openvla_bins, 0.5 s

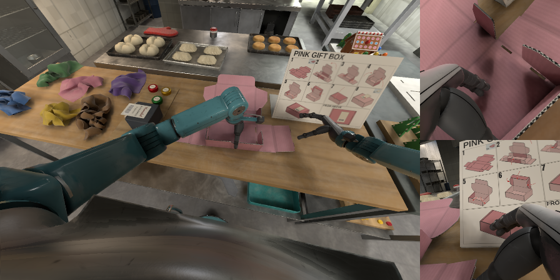R 405 -62 619, -74 2 67, 33 -86 38, 96, tips 15 -12 123, 21 106 124, 4 107 125. L 117 -6 608, 3 83 56, -24 55 -80, 96, tips 16 8 122, 21 -106 124, 4 -106 125. Base. Camera 541, 0 -56 -83

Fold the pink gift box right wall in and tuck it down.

118 142 149 132 126 135 255 128 128 128 128 128 128 128 128 128 128 128 128 128 128 128 255 128 128 128 128 128 128 128 128 128 128 128 128
